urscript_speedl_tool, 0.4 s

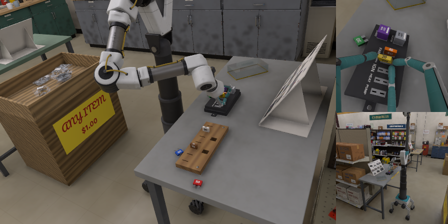R 169 705 1117, 36 71 61, 76 15 -63, 27, tips 0 -43 199, 8 4 199, -8 4 199. Base. Camera 1636, -8 55 83, 99 15 0

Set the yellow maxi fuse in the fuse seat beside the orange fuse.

speedl(in_tool([0.075, 0.030, -0.058, -0.34, -0.24, -0.59]), a=5)
rq_move(213)
set_thumb([0.000, 0.000, 0.000])
set_index([0.000, 0.000, 0.000])
set_middle([0.006, -0.003, -0.002])
set_base([0.000, 0.000, 0.000])
